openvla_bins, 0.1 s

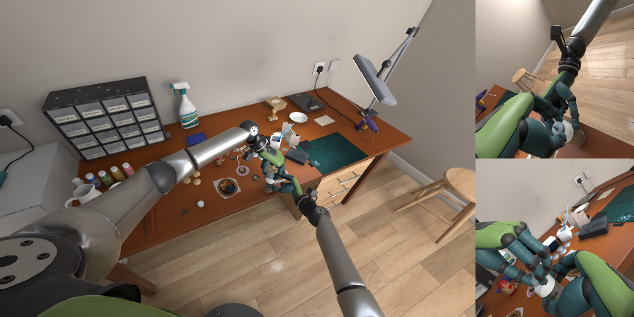R 146 96 791, -88 -11 47, 42 -66 62, 31, tips 16 22 124, 24 69 125, 6 68 125, -10 43 56, -22 42 51. L 135 67 765, 0 69 72, -97 -17 17, 16, tips 18 -31 124, 25 -62 126, 6 -61 125, -10 -43 56, -22 -42 50. Camera 701, 0 -68 -73

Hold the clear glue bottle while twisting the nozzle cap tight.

128 128 128 128 128 128 42 128 129 128 128 128 128 128 128 128 128 128 128 128 128 128 128 128 128 128 148 149 0 128 128 128 128 128 128 128 128 128 128 128 128 128 128 128
